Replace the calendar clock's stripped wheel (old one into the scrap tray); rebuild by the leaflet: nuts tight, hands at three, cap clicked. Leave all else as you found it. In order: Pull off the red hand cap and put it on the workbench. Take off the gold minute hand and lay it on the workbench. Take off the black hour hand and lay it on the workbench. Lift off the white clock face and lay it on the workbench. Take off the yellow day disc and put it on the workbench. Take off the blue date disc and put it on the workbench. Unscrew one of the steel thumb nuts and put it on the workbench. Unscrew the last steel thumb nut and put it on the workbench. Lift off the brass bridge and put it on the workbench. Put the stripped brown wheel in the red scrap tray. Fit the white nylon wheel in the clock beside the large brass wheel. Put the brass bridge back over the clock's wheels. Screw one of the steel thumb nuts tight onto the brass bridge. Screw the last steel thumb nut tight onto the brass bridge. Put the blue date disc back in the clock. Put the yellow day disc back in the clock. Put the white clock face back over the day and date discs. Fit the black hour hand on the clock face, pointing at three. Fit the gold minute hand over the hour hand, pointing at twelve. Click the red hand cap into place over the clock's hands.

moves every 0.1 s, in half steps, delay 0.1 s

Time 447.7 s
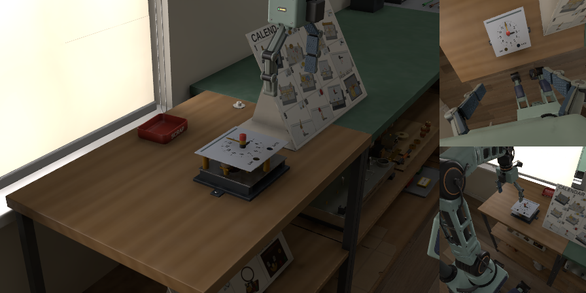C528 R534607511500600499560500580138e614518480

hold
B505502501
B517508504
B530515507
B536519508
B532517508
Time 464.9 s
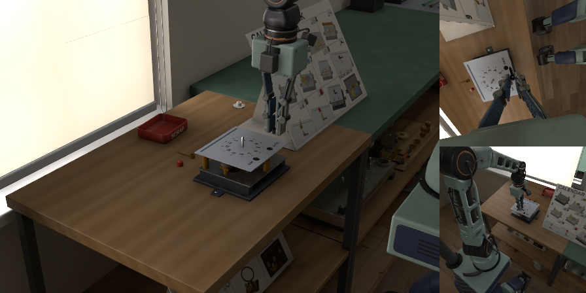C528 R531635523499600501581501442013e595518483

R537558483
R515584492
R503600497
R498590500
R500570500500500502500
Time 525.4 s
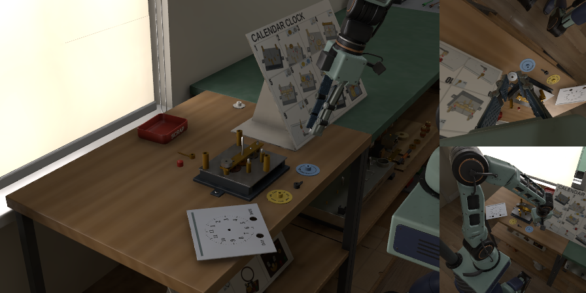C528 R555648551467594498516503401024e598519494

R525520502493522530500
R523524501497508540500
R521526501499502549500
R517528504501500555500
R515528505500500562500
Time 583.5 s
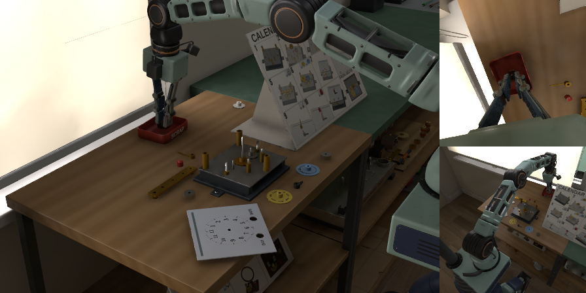C528 R465660584492599511581513443013e538576521

R500508500
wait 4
R500502500
hold
hold
R500502500500500500511
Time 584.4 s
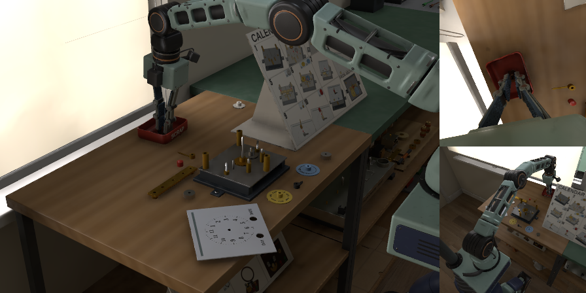C528 R465663584492599511581513443013e537576521

hold
hold
hold
hold
hold
R500486500
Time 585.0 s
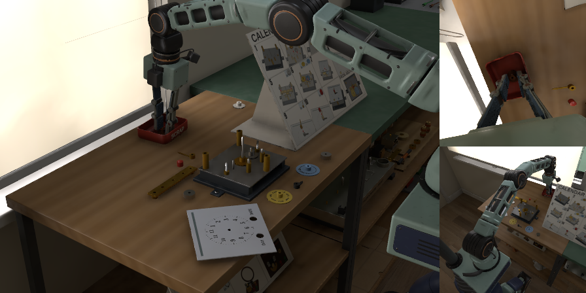C528 R465663584492599511581513443024e537576521

R500468500500500500506
R503440497
R510418489
R523402474491500498500
R533400459483498496500
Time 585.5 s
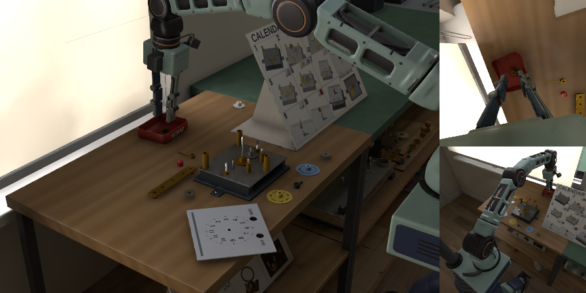C528 R466651583492599511581513443030e539570520

R542414451478498495500
R543436449478498493500
R532458462484498494500
R521476475
R511490487
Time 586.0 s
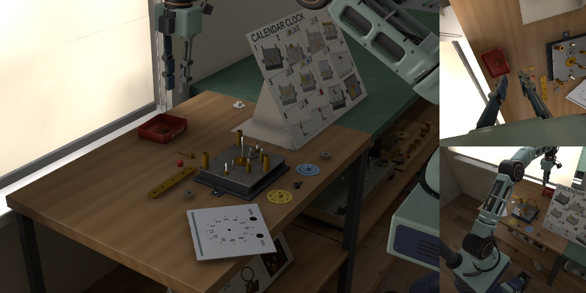C528 R475630571495600496582501443030e546558518

hold
hold
hold
hold
B500498500
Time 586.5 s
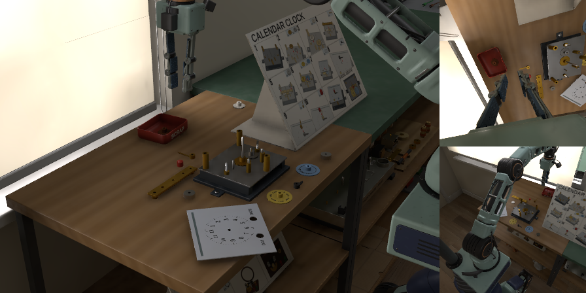C528 R476629570496600495582500443030e547556517

B500494500
R500500500 B501489500
B501484500
B501480500
B501477500
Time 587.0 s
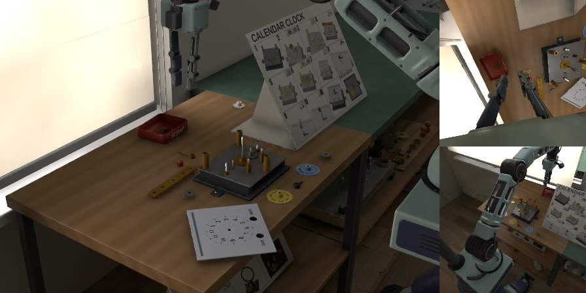C528 R479629574496600495582500443030e549557521

B501474500
B501471501
B502468501
B502466500
B502464500
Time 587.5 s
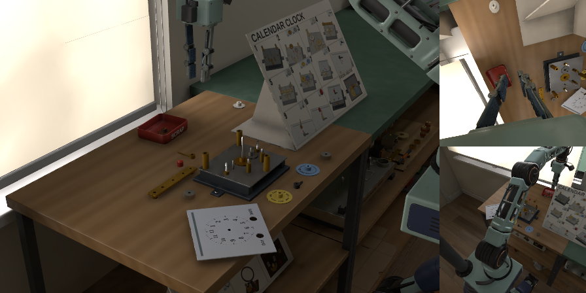C528 R488629587496600495582500443030e557557533

B502464500
B502463500
B501463500
B501463501
B502465501
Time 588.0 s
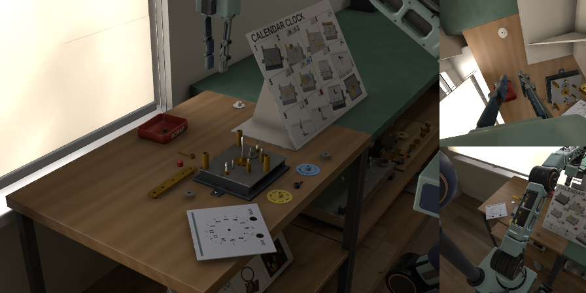C528 R499629604496600494582500443030e568557550

B502467500
B502468500
B501471500
B501474500
B501477500
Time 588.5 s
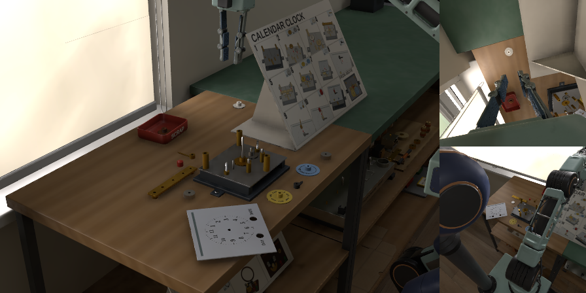C528 R508629619496600494582500443030e578557565

B501481500
B501486500
B501490500
B500494500
hold
